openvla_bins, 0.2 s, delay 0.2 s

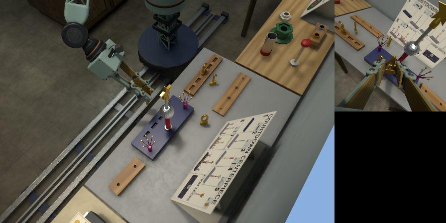R -85 -76 1069, 69 56 46, -16 73 -66, 31. Base. Camera 1077, -4 -48 -87

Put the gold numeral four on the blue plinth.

126 165 133 138 162 145 42 128 128 128
